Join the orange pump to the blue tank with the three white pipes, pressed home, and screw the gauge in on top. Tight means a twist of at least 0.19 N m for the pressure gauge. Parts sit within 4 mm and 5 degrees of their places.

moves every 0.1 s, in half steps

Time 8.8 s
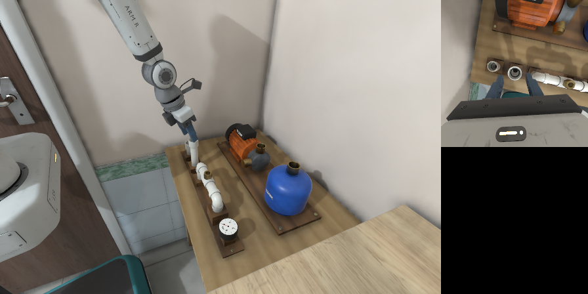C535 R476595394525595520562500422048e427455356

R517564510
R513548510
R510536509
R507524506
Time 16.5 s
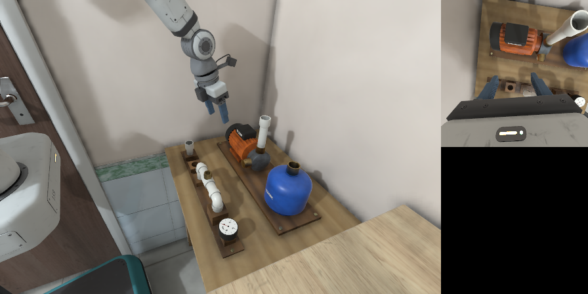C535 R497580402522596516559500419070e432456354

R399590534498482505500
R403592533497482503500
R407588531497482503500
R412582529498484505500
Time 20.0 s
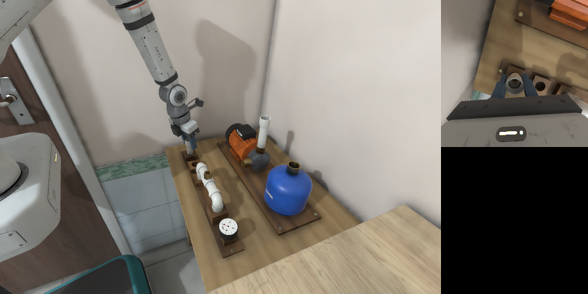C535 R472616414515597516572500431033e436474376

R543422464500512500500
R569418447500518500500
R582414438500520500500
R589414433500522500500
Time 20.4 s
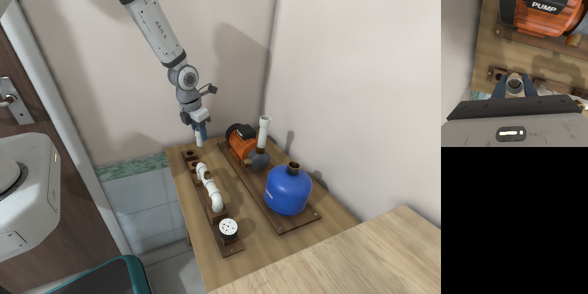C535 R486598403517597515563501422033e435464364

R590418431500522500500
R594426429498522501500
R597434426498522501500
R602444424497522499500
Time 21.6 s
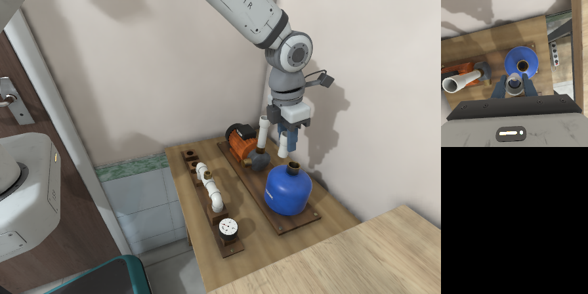C535 R547577356520598505523500403033e455470336

R552500460499510498500
R524500481
R508498494
R500498500
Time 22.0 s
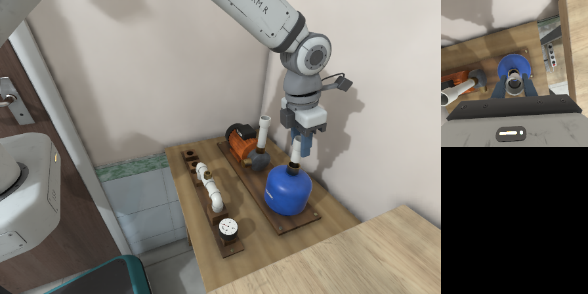C535 R552577353521598504520500402033e459474334

hold
hold
R502504504501502497500
R505512507
R504518505501500497500
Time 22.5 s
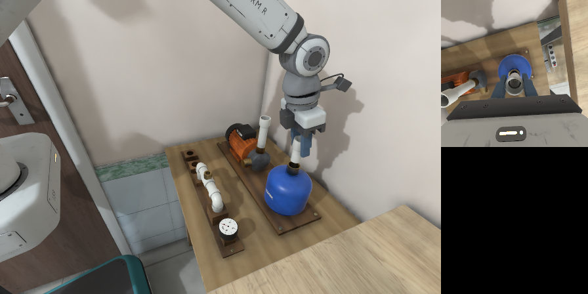C535 R552578353522597504519500402033e459475335

R503522501
R500524500
R498528501
R500530500
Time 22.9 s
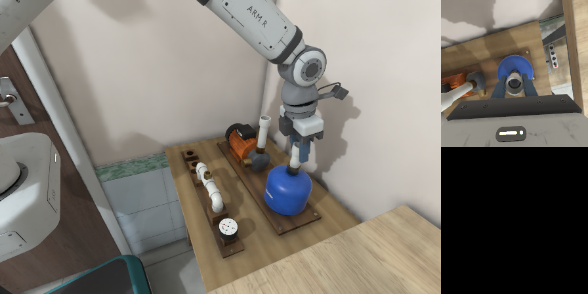C535 R552583353523597505520500402033e461477335

R500530500
R500520500
hold
hold
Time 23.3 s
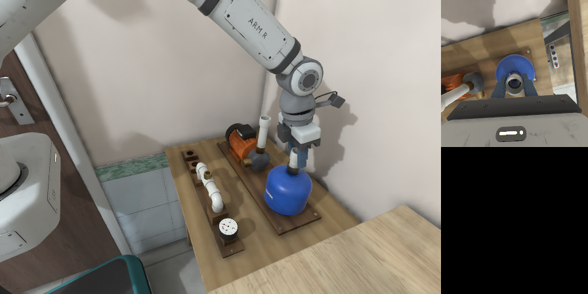C535 R552587353523597504520500402033e462479335

hold
R500514500
R500528500
R500542500
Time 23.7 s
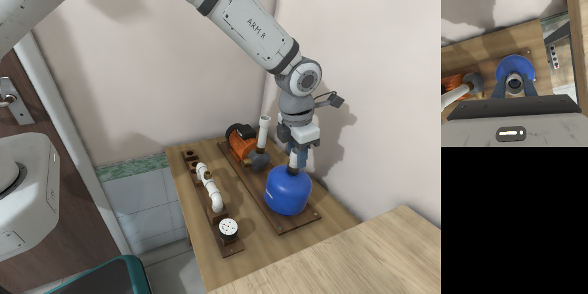C535 R552587353524597505520500402033e462479335

R500552500
R500554500
R500550500
R500536500
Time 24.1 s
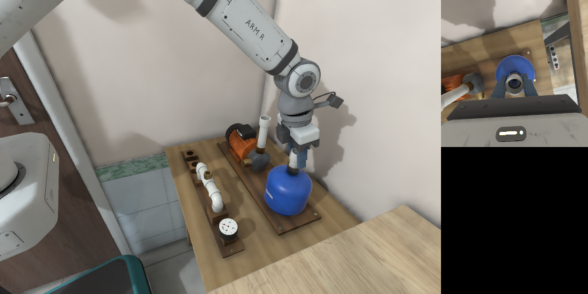C535 R552587353525597505519500402033e463479335

R500518500
R500506500
R500494500
R500492500
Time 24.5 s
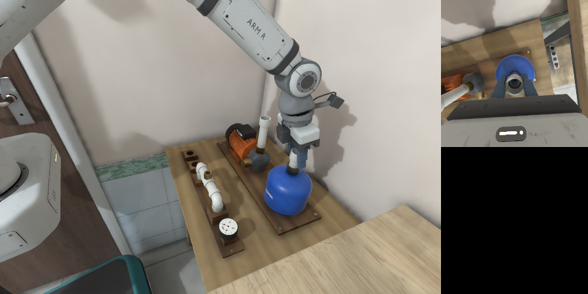C535 R552587353524597505519500402033e462479335

hold
hold
R500492500501500502517
hold
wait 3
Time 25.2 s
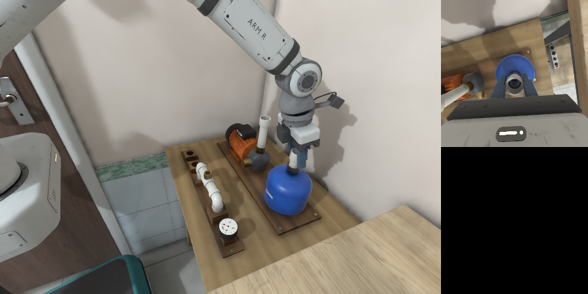C535 R552587353523597505519500402035e462479335

hold
hold
hold
hold
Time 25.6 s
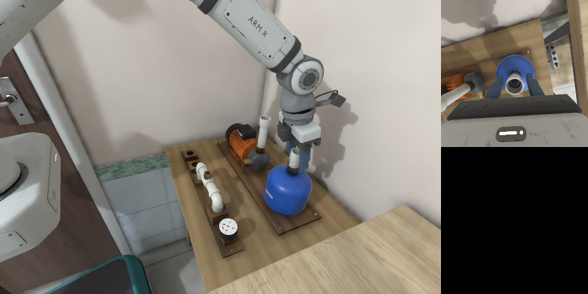C535 R552586353523597505519500402050e462478335

hold
R493474499500500500520
R482448499500502500500
R454432500503516503500
R423442503508536508500
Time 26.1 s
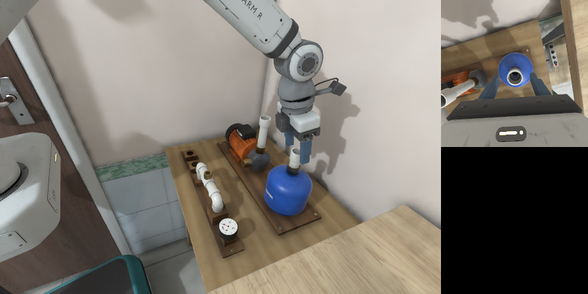C535 R548578353523597505516501401070e457472334

R397474509510558513500
R382508514512572517500
R376538516512580519500
R380550515511582519500
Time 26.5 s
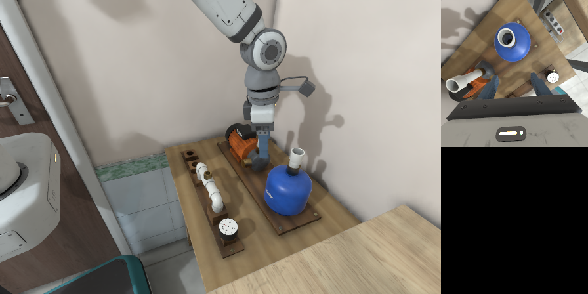C535 R529576355516599504477507403070e447461335

R382562514508584518500
R388570513505582517500
R394574513503580516500
R404570511500574515500
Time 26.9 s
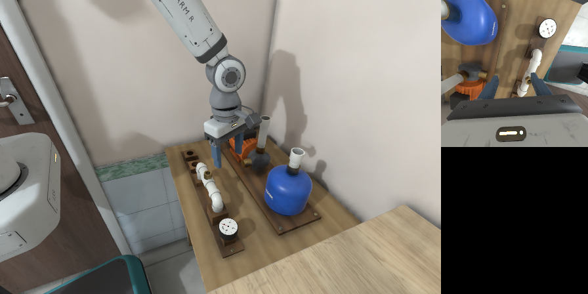C535 R504591358505600502423505437070e444460339

R423554509498558512500
R448538505499540507500
R472518501500522504500
hold
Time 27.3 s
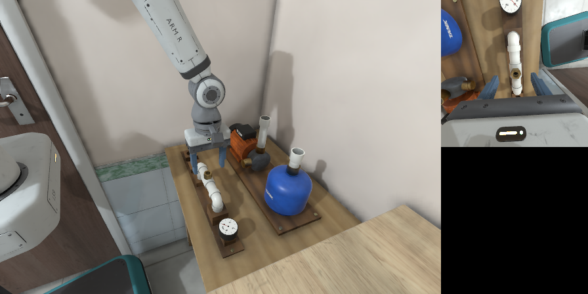C535 R492599360500600500407500463070e445462342

hold
hold
R500500500
R500504500500500500478
R500526500
